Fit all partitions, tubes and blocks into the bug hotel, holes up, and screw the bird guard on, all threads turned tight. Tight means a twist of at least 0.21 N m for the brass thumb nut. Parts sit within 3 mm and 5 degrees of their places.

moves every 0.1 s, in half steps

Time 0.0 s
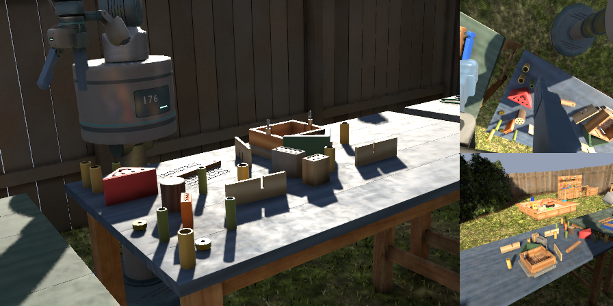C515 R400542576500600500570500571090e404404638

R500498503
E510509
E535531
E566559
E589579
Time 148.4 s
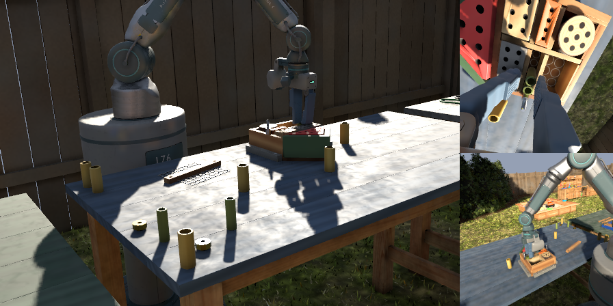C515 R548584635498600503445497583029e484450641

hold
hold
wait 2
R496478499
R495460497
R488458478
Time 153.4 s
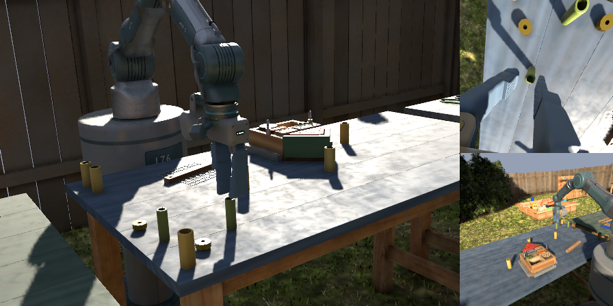C515 R494587489500600500445500583033e457479568

R499536504
R499526504
R500512500
R501502498
hold
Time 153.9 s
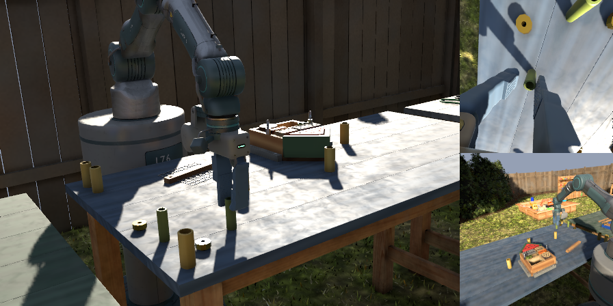C515 R494592489500600500445500583033e458482566

hold
R501496503500502500467
hold
hold
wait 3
R501478503
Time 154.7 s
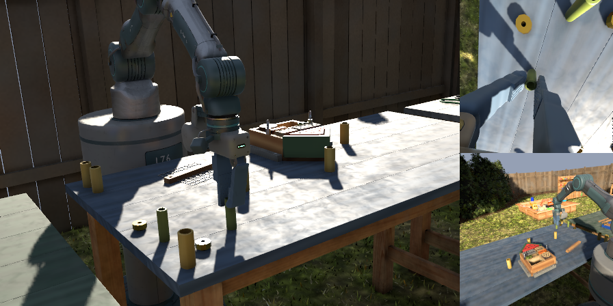C515 R494592489500600500445500584020e458482566

R500456507
R505430518
R508418534
R517418557498500499500
R526428580
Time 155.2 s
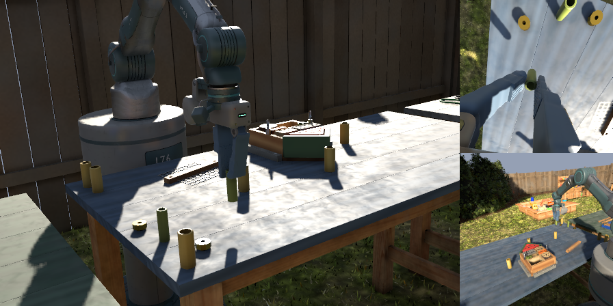C515 R496576495500600499445501584020e457471573

R534446604498500499500
R539462619498500499500
R540478627499500497500
R543488631499500497500
R543494631499500497500
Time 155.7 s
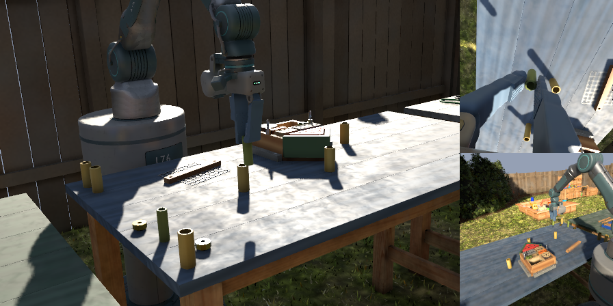C515 R506568524502600497446504584020e458453593

R545496632498498499500
R543498631498498499500
R542500631498500496500
R542498632498500496500
R542496631
